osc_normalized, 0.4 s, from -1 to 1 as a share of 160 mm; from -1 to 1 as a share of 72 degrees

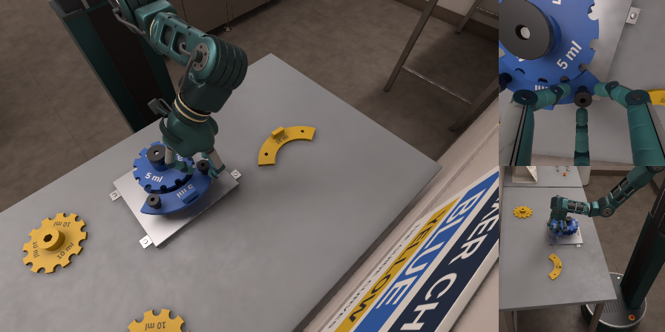R 506 -85 95, 0 0 -100, 33 94 0, 39, tips 0 -27 153, 25 14 153, -24 14 152. Base. Camera 811 -195 575, -42 32 -85, 65 76 -3

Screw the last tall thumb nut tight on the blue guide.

[0.002, -0.002, 0.127, -0.001, -0.010, 0.021, 0.33, 0.000, -0.035, -0.001, 0.027, 0.012, -0.001, -0.032, 0.016, 0.000, 0.000, 0.000, 0.000]
